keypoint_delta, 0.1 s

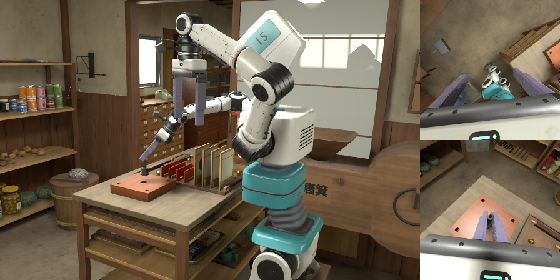R -288 449 1592, -64 77 -1, 0 1 100, 13. L -59 173 1065, 0 100 0, -50 0 87, 128. Base. Camera 604, 1 22 98, 100 -3 0

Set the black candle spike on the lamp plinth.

R497520499498498510497498484 L500500500
